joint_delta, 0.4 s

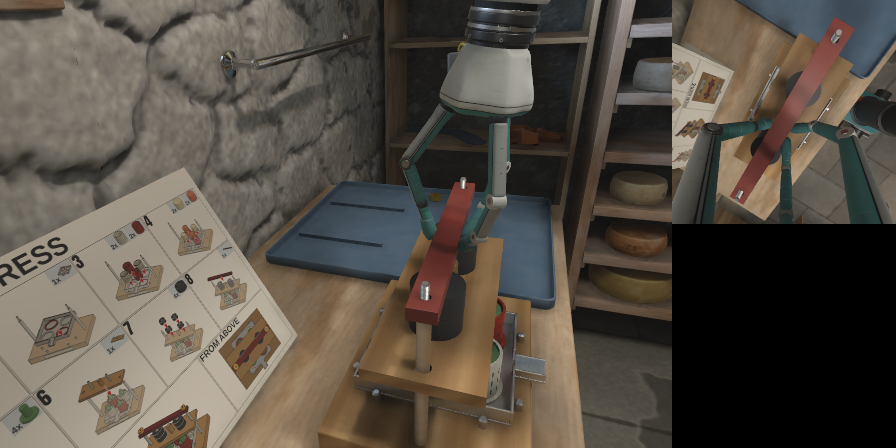R joints 99 5 -93 110 89 -89 -72, 453 159 214, 13 -2 -99, -99 5 -13, 25, tips 0 -25 199, 11 11 197, -11 11 197. Torso joints 382. Base. Camera 428 622 453, 31 -85 -43, -95 -31 -6

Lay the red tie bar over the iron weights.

R511505514501515490495525t500494501i517505502m483505503 B500500500
